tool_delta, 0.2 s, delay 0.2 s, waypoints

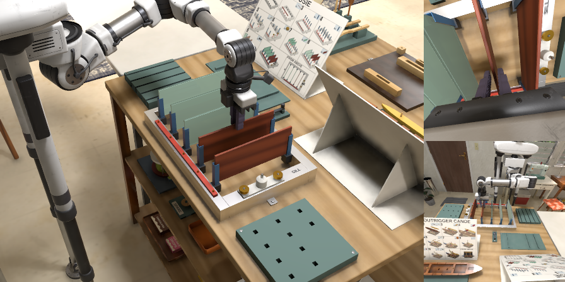R 68 841 1057, 0 100 -1, 50 -1 -87, 16. Base. Camera 992, 0 65 76, 100 0 0

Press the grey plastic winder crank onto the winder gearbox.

R505498451500500501506 B500501500
